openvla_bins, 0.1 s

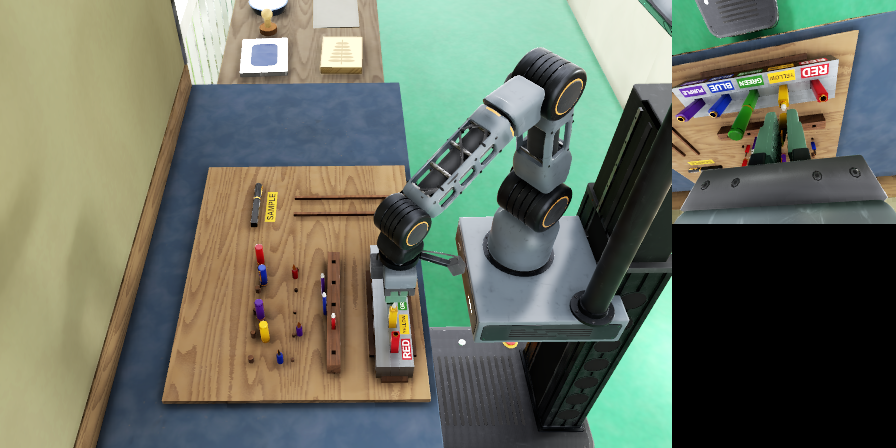R 109 125 1157, 1 68 73, 2 73 -68, 11. Base. Camera 1088, -1 -68 -73

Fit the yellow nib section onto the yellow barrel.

128 131 131 128 128 128 22 128 128 128
